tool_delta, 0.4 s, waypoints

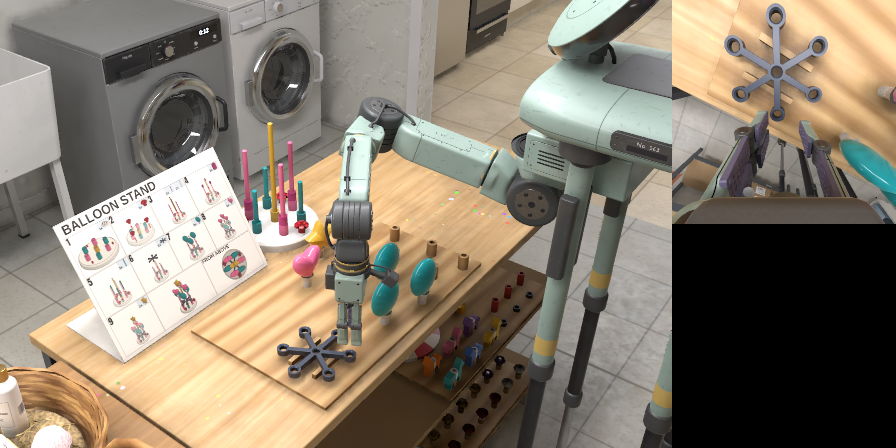R 24 976 1152, 0 100 1, 14 -1 99, 39. Base. Camera 1068, 0 54 84, 100 1 0

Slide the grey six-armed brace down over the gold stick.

R501490556502500500500 B500500500
